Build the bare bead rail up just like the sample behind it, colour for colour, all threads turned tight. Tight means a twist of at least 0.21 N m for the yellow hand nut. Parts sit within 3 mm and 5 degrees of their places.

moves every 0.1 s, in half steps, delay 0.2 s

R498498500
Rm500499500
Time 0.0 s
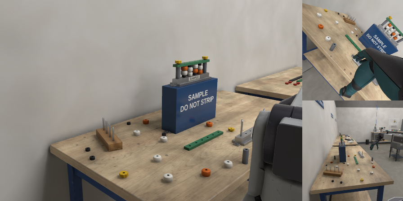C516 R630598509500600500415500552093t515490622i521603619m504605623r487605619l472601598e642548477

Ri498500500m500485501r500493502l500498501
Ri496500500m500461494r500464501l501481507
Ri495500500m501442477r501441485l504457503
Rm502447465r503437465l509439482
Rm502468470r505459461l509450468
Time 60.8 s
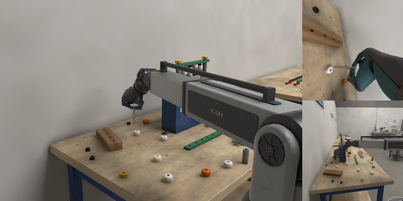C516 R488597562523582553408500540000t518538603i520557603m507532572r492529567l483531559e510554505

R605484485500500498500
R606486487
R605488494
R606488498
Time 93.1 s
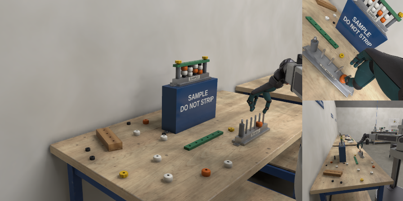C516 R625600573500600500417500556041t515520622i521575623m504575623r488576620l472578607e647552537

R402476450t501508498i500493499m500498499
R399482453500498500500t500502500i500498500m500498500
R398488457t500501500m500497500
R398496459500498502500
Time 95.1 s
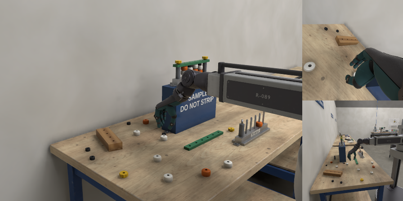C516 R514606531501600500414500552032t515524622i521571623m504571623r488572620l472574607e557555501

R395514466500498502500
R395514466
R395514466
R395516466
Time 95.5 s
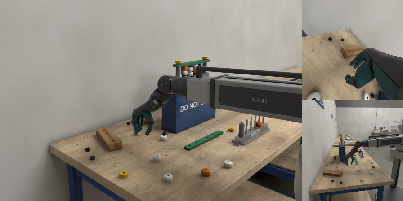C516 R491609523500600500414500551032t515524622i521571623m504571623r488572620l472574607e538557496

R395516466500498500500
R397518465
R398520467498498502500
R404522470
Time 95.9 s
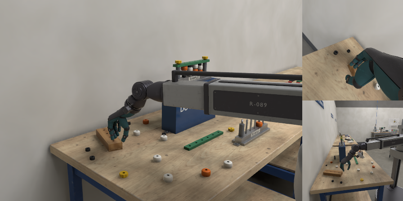C516 R468613515501600500414501551032t515524622i521571623m504571623r488572620l472574607e517560491

R418522475
R444522483
R469520490
R487512496
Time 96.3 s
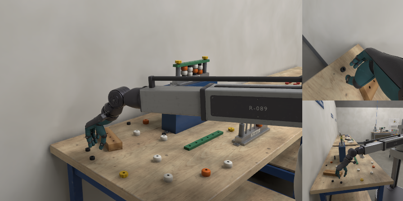C516 R448618508500600500413500550032t515524622i521571623m504571623r488572620l472574607e498564487

R496502501500498500500
hold
hold
hold
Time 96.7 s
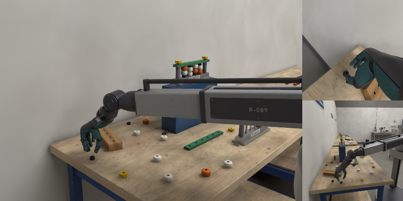C516 R446620507500600500413500549032t515524622i521571623m504571623r488572620l472574607e494567486

hold
R502500502
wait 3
R498512502
R498524502
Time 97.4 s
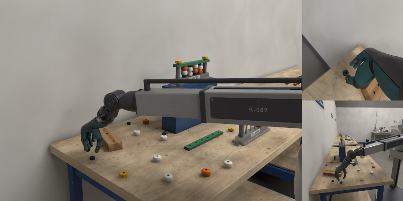C516 R446620507500600500413500549032t515524622i521571623m504571623r488572620l472574607e494567486

R498530500
R500532500t500501500i500495500m500498500r500497500l500494501
R500528500t500505500i500492499m500495500r500494500l500491501
R500520502t500508500i500492499m500492500r500494500
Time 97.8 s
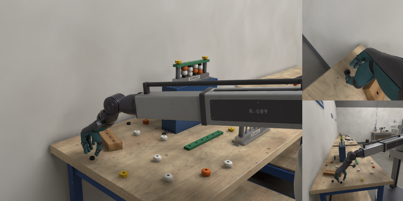C516 R446624508500600500413500549032t515524622i521571623m504571623r488572620l472574607e494570486

R500510502i500493499m500495500r500494500l501497500
Ri500497500m500495500r500494500l500496500
Rt500505500i500498500m500496500
Rt500505500
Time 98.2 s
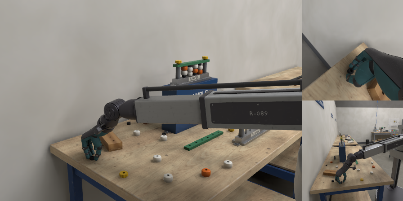C516 R446628508500600500413500549019t515529622i521562623m504564623r488565620l472565608e494574486

Rt500506499m500499500
Rt500510497i500496499m500498499r500495500l501496500
Rt501514495i500493499m500497499
hold
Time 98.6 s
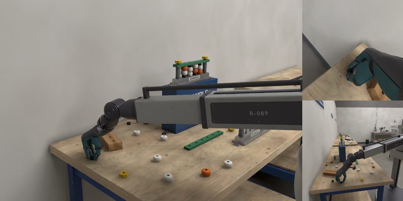C516 R446628507500600500413500549016t515531623i521561623m504561623r488561620l472562608e494574486

Rm500496498l500498500
Ri499493498r500499500
R498502500t501510497
R498492500t501509497m501496499l500499500
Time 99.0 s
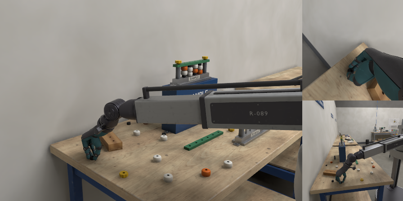C516 R446628508500600500413500549013t515533622i521560622m504561623r488556620l473558608e494574486

R504480501t501510497
R528470507t501511496
R553464512
R576462516
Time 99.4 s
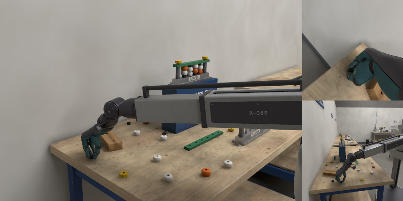C516 R446626508500600500413500549013t515533622i521560622m504561623r488556620l472557608e494572486

R593464518
R600468521
R601472525
R601474527
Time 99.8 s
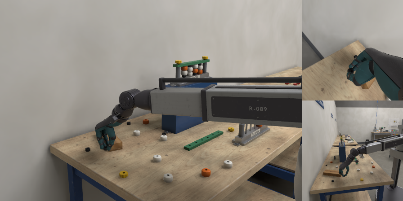C516 R462618511500600500413500549013t515533622i521561622m504561623r488556620l472557607e509565487

R600476529
R598480532
R598482534
R599484536500498498500
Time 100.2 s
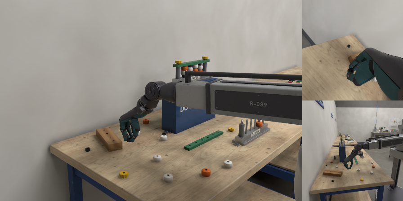C516 R481613515500600500413500549013t515533622i521561622m504561623r488556620l472557607e530560490

R601486537
R599486538
R597486538
R598486540
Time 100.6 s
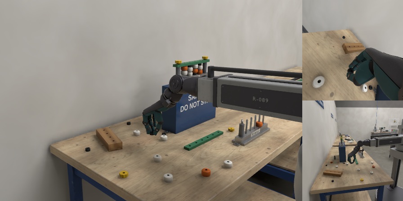C516 R506608524500600500412500548013t515533622i521561622m504561623r488556620l472557607e550557495

R598488540
R598488540500498498500
R596486540
R596486540
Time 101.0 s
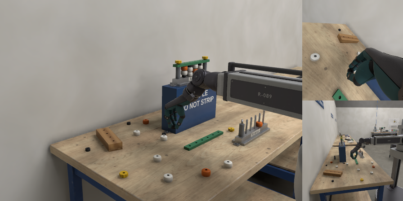C516 R528605532499600500412500548013t515533622i521561622m504561623r488556620l472557607e568554501

R598484540
R597484538
R597486536
R598486532
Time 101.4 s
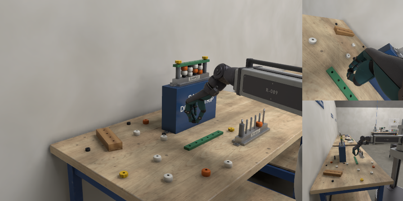C516 R548602540499600500412500547013t516533622i521561622m504561623r488556620l472557607e586551508

R600484529
R601484529
R599484525t501510497i500492498m500495498
R600486523500502498500
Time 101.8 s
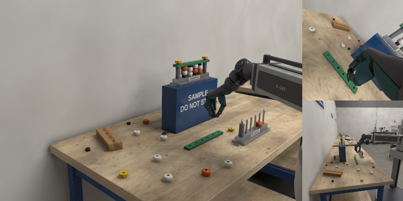C516 R573598548499600500412499547013t516533622i521561622m504561623r488556620l472557607e604549513

R600488521
R593492518500504498500
R583498516
R555506512
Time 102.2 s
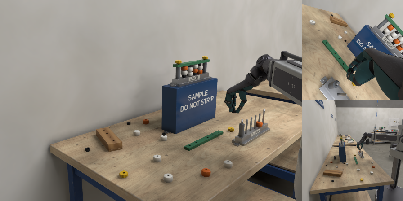C516 R595595553499600500412499548012t516533622i521560622m504560623r488556620l472557607e622546518

R530512506
R511508502
hold
hold
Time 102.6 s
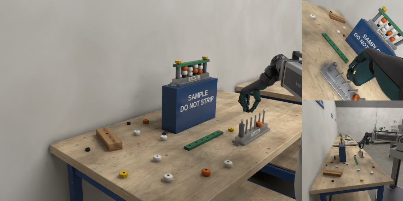C516 R609596556499600500413499549012t516533622i521560622m504560623r488556620l472557607e633547520

hold
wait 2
R496500499
hold
hold
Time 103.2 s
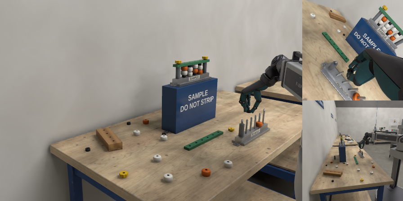C516 R609596556500600500413500549012t516533622i521560622m504560623r488556620l472557607e633547520

hold
R494514491
R490530482
R491530485
R495520495
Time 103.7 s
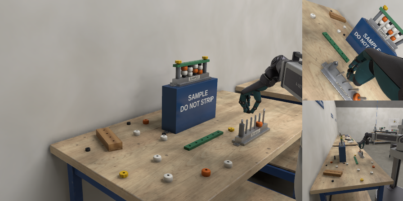C516 R609596555500600500413500549012t516533622i521560622m504560623r488556620l472557607e632548519

R497516505
R496516509
R497510505
R498506498
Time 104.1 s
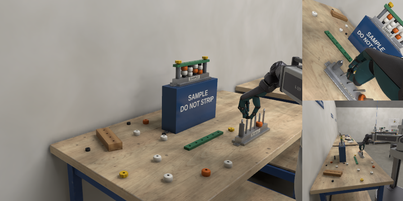C516 R608603553500600500413500549012t516533622i521560622m504560623r488556620l472557607e632552518

hold
hold
hold
R498512500
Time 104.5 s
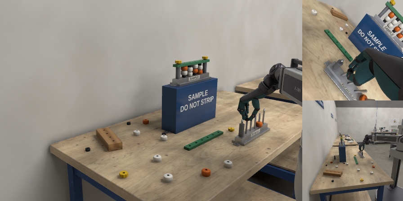C516 R608604554500600500413500549012t516533622i521560622m504560623r488556620l472557607e631554518

R498526500
R498540500
R498548500
R498546500
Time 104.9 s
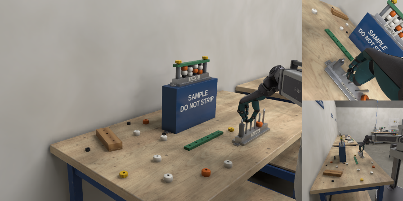C516 R608607554500600500413500549012t516533622i521560622m504560623r488556620l472557607e631556518

R498538500t501508498i499494499m500496499
R498528500t500503499i500498499m500499499
R498518500t500499500i500501500m500501500
R498510500r500501500l500501500
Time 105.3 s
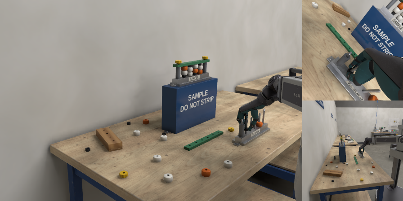C516 R608617554500600500413500549013t516533622i521560622m504560623r488556620l472557607e631564518

Ri500501500m500501500r500502500l500502500
Rt500499500i500502500m500502500
Rt500497500i500504500m500503500r500504500l500504500
Rt500493499i500508500m500507500r500507500l500508500
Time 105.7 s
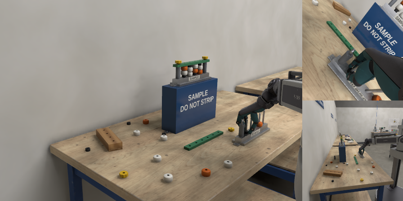C516 R608620554500600500413500549016t516531622i521561623m504561623r488556620l472557608e631566518

Rt500495499r500509500l499511500
Rt500497500i500504500r500510500l500510500
R498496498
R498486498t500501500
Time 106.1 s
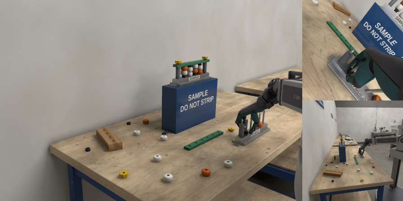C516 R608620554500600500413500549027t515526622i522568623m504567623r488563620l472565608e631566518

R498472500t500501500
R498452500
R498438498t500498500i499502500m500503500r500502500l500501500
R495434497500496500500t500494500i499506500m500506500r500506499l501503500
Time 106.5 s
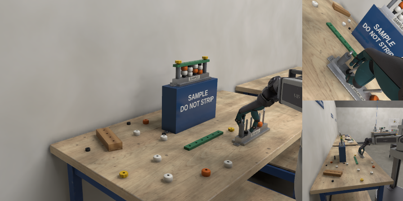C516 R608616554500600500413500549028t515526622i522569623m504569623r488570620l472571608e631563518

R486436493500492500500t500492500i500508500m500508500r500507499l500508499
R463440477500480500500
R435446460500470500500r500503500
R415460451500466500500l501500500
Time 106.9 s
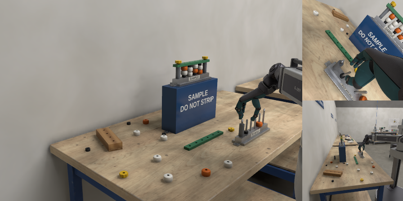C516 R607604553500600500412500548035t515523622i521573623m504573623r488573619l473573608e631552518

R406476449498464500500
R403498452498464500500
R402520456500464500500l499500500
R404536458498466500500l499501500
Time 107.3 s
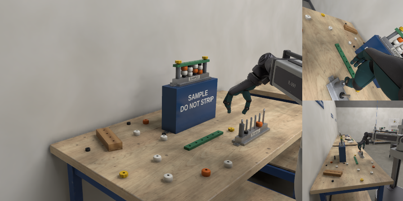C516 R593594544500600501404500527044t515518622i521577623m504577623r488577619l473578607e619545515

R406546459498466502500
R408548457500464502500l500501500
R411548452500464500500
R418542445498462500500
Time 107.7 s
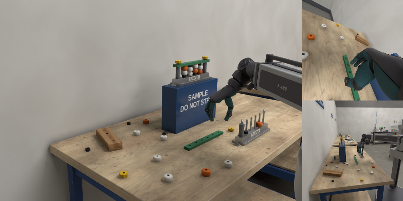C516 R572598534501600500400501501045t515518622i521577623m504577623r488578619l472578607e602550513

R425532441498462502500
R432522436498462502500
R437514431498462500500
R443510428500462500500
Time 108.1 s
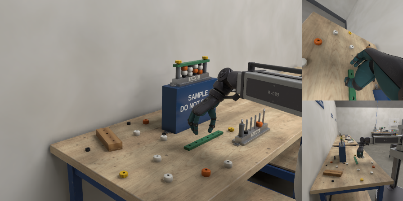C516 R552608521501600500405501469045t515518622i521577623m504577623r488578619l472579607e586557510

R447506425498462502500
R446504421498462502500
R448504421498462500500
R447506419498462500500
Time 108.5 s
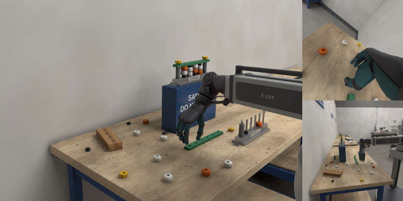C516 R541610508501600501416501446045t515518622i521577623m504577623r488578619l472579607e573558502

R447506417498462500500
R447510415498462500500
R449514418498462500500
R453518428498464500500
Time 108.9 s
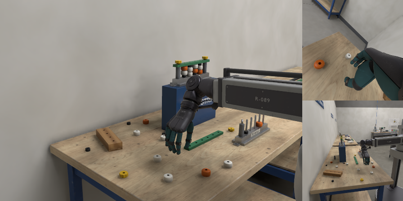C516 R528611487500600501437501422045t515518622i521577623m504577623r488578619l472579607e559559492

R460522441498468500500
R474522460498478500500
R486520482498486500500
R495512495
